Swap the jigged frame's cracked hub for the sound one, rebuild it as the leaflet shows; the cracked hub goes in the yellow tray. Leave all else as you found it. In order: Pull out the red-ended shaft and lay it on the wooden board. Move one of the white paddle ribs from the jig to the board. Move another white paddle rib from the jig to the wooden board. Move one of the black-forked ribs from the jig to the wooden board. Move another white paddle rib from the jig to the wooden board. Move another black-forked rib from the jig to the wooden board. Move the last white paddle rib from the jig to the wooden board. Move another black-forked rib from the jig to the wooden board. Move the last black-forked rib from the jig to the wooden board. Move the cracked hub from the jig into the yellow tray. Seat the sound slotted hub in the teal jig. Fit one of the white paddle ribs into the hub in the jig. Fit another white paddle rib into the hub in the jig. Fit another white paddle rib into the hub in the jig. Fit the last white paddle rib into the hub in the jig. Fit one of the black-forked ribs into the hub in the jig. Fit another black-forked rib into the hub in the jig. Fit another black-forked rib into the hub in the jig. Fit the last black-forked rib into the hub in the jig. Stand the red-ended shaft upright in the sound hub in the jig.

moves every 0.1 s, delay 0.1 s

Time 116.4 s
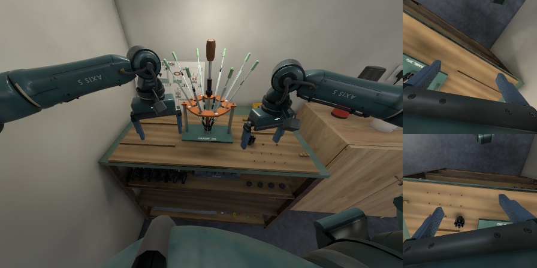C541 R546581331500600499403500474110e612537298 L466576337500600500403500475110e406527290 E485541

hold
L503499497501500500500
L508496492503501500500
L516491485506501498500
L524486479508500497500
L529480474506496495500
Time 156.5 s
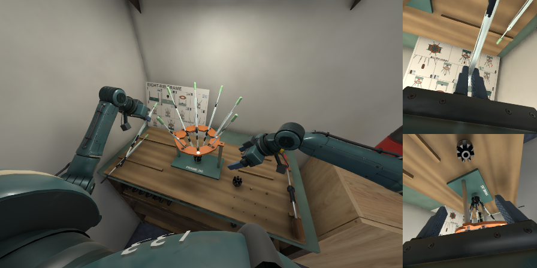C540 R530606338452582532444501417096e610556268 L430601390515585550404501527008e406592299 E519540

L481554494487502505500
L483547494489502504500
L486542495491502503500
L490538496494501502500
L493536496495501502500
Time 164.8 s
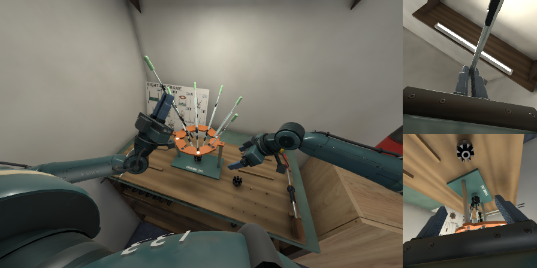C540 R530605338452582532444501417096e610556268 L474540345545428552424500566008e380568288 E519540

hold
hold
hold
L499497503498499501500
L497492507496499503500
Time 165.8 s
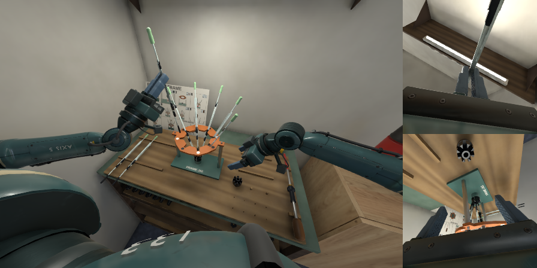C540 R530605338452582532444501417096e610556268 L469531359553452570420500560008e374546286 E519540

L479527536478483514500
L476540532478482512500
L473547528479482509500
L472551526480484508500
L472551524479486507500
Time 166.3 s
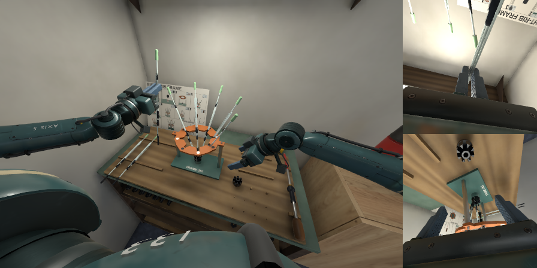C540 R530605338452582532444501417096e610556268 L456552376532495594405500532008e374545286 E519540

L472551522478488506500
L474552520477491506500
L477554517476495505500
L480557513475497505500
L485558508474500505500
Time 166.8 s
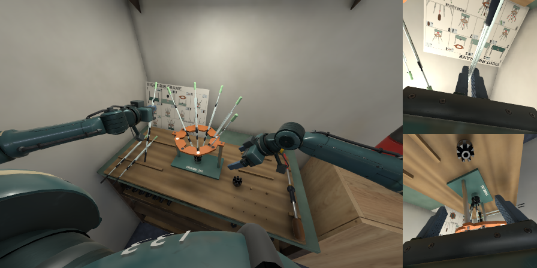C540 R530605338453582532444501417096e610555268 L442581386517539590402500519008e376551288 E519540

L492560502473503505500e508514511
L496560496474504506500e510514513
L499559491475505506500
L500556488477505506500
L499553486480505505500
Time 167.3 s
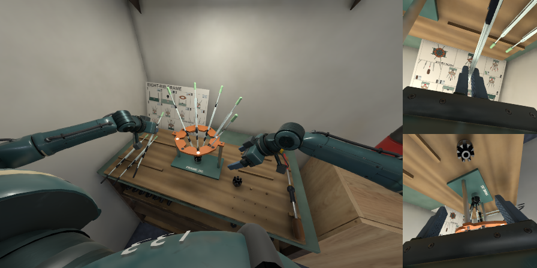C540 R530606338453582532444501417096e610556268 L440613384516578561403500526008e381560295 E519540

L499545486485504505500
L499539487488503504500
L498537490491502503500
L498535494494501502500
L500530496
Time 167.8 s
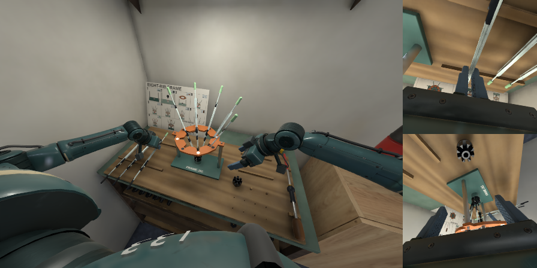C540 R530606338452582532444501417096e610556268 L439636377514590542405500531008e386568297 E519540

L500522499499500500500
L499515500
L500510500
L500507500
hold
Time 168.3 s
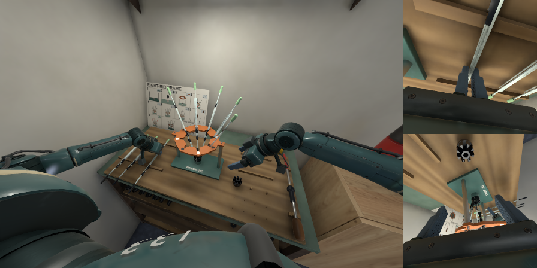C540 R530606338452582532444501417096e610556268 L439642377513591540405500531008e388571298 E519540

hold
L499503499500500500514
L499501498
L499500499500499500500
hold
hold
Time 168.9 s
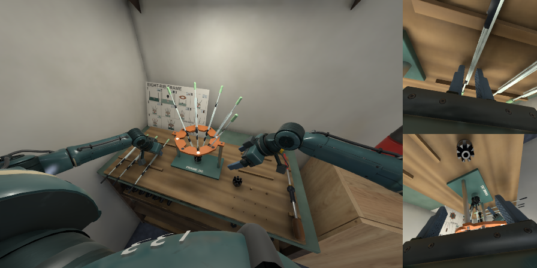C540 R530606338452582532444501417096e610556268 L439642377513591540405500530022e387571298 E519540

L500499500
L499494498
L498487495
L498478491501500500500
L499469488503499499500
L502462489505497498500
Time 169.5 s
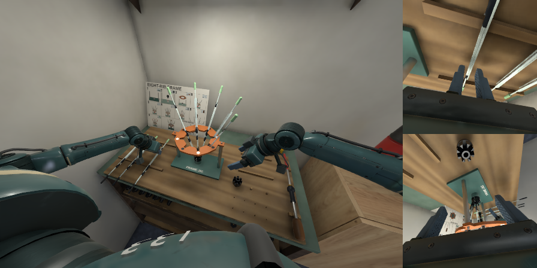C540 R530606338452582532444501417096e610556268 L438635374513590541405500530022e383565295 E519540

L505458490508496498500
L507452491511494497500
L510446491513493497500
L516444491515492497500
L523445493518492497514
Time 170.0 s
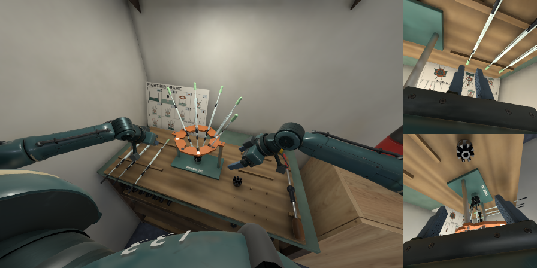C540 R530606338452582532444501417096e610556268 L442609369512579560402499520022e377553290 E519540

L530449496520492497500
L537454498521492497500e519529521
L544460501522493498500e533542531
L549464503523493499500e547548537
L552468507523493499500
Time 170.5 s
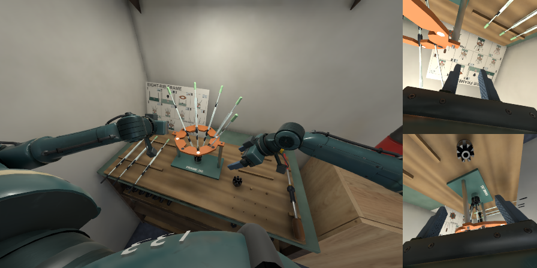C540 R530605338453582532444501417096e610556268 L461583367504550586400500505036e390569302 E519540

L552472512524493500500
L549481521523494501500
L545489529521495501500e551517520
L534495532517497501500e537507514
L522499532512499501500e524503509
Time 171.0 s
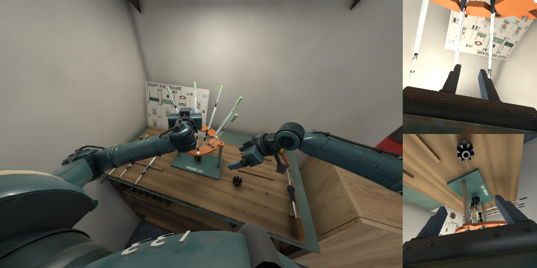C540 R530606338453582532444501417096e610555268 L487572378493512599400500493036e419582315 E519540

L510502526e512500505
L502502518e504498503
L499501510500500500500e500498501
hold
hold
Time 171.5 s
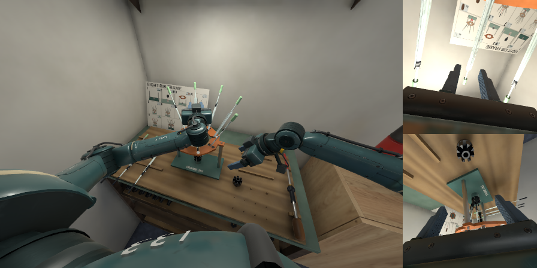C540 R530605338452582532444501417096e610555268 L491572388492504600400500492036e423582317 E519540

hold
hold
hold
L499501500
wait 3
L500499505
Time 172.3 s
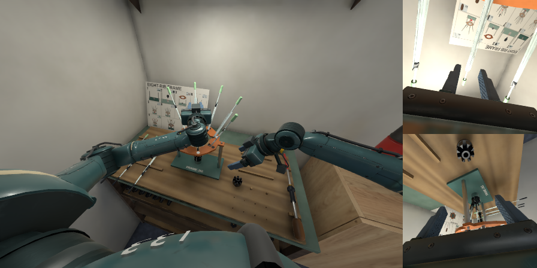C540 R530605338452582532444501417096e610556268 L491572388493504600400500493036e422582317 E519540

L499499510
L499498515500501500500
L499498517
L500498514
L501499508501500500464
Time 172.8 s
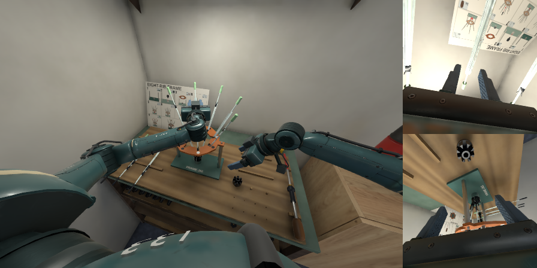C540 R530605338453582532444501417096e610556268 L490572394493504600400500493036e423581318 E519540

L500499504
hold
L500500501
hold
hold
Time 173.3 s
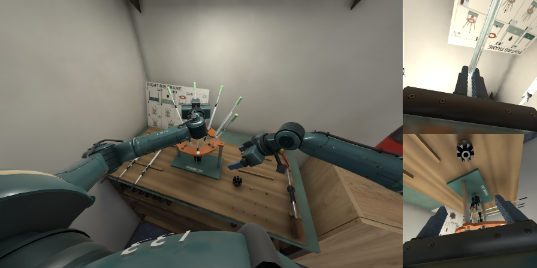C540 R530605338452582532444501417096e610556268 L491571396493503600400500493008e424581318 E519540

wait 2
L500499500
L500495501
L500488502
L500482502
L500477502e500488507
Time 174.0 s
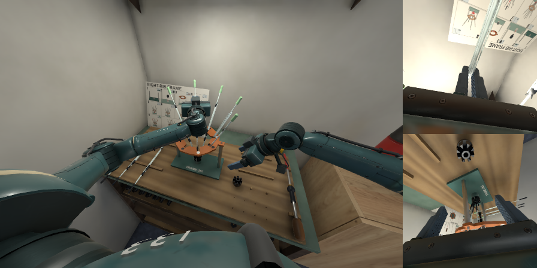C540 R530605338452582532444501417096e610555268 L491567397493503600400500493008e424579319 E519540

L500474501
L499470499
L499463498
L499457497
L495457495498500500500e501480509
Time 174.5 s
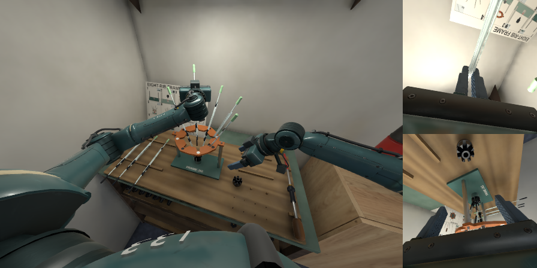C540 R530605338452582532444501417096e610555268 L490548396493503600400500493008e426572323 E519540

L490464495497500500500e498480507
L489474496497499500500e496487504
L491486498e497492502
L496494499
hold
